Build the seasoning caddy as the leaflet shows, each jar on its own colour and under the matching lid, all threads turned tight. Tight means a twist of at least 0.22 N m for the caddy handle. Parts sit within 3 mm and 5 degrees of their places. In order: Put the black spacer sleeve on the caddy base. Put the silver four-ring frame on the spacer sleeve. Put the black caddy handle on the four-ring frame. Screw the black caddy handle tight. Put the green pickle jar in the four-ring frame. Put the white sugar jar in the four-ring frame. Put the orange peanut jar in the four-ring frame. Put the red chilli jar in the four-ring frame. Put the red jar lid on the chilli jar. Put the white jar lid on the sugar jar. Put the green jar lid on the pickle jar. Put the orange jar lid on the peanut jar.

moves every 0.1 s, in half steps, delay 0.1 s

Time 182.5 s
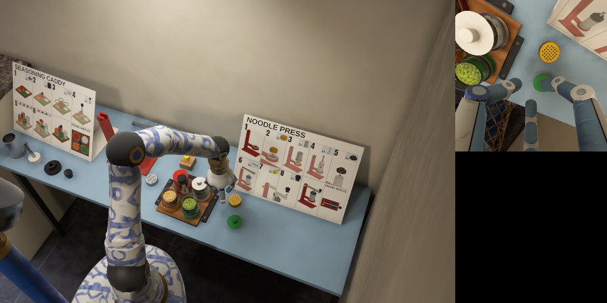C552 R481829454499600500590501456031t500477647i520512646m479512646e428715421

R539552448
R524542469
R512524484
R503508497
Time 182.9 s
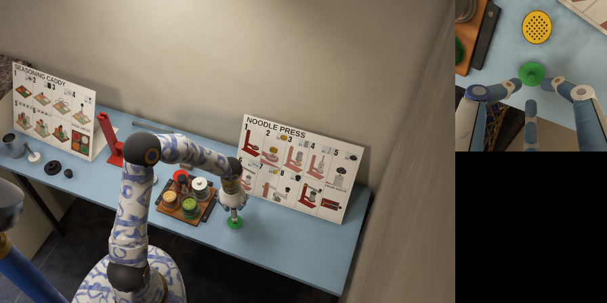C552 R487838446499600500590500456031t500477647i520512646m479512646e435718423

R500500500
hold
hold
hold
R499520498
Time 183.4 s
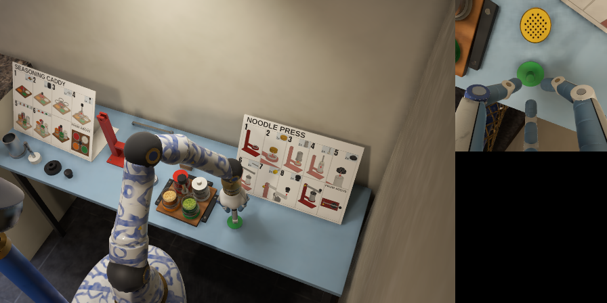C552 R487839446500600500590500456031t500477647i520512646m479512646e435718423

R499540496
R500544498
R500538500
R498530500
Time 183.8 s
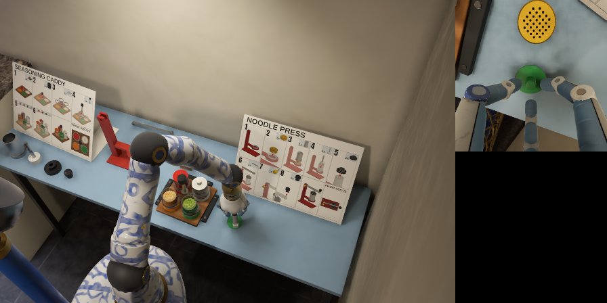C552 R487847445500600500590500456031t500477647i520512646m479512646e438722427

R500522498
R500512500
hold
hold
